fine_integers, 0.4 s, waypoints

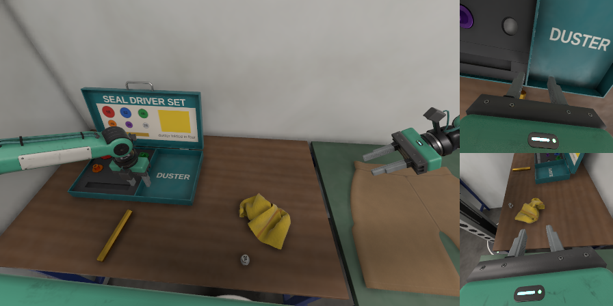R 516 -352 260, -8 82 -57, 100 9 0, 40. L 517 371 74, 0 0 -100, 1 -100 0, 47. Base. Head 5 47. Camera 134 7 682, 68 6 -73, 9 -100 0
51563,-35239,26002,-15529,-17070,-8101,4041,51667,37128,7405,-31376,-174,-22,4738,0,0,0,896,8222

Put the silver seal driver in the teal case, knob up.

51575,-35262,25989,-15527,-17065,-8106,4041,44957,24135,7333,-31423,-164,32,4738,-13,12,1,915,8226
